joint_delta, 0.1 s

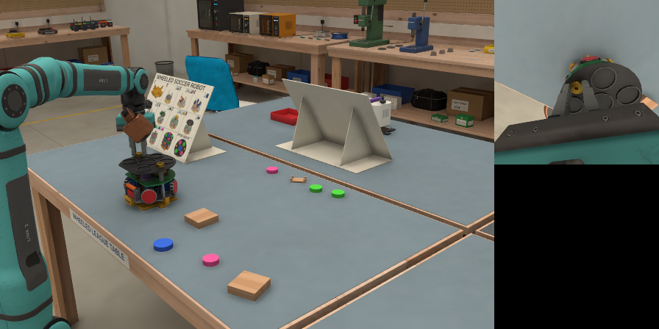R joints -37 -3 105 0 78 166, 512 337 141, 0 0 -100, 78 -63 0, 21. Base. Camera -100 -1189 670, 52 78 -34, 82 -57 -4

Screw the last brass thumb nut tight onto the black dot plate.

R500500500500500495512 B500500500
